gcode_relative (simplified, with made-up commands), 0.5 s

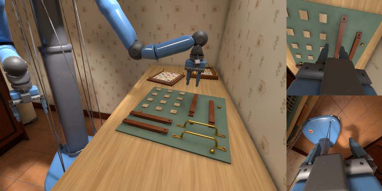R 159 -210 836, 0 0 -100, 0 -100 0, 94. L 504 495 918, -1 0 -100, 90 43 -1, 37. Base. Camera 945 -206 1233, -69 57 -44, 63 77 0

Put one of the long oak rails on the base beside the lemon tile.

T2 G91 G1 X119.5 Y-41.3 Z19.3 A-0.1 B0.2 C3.4 S37.3
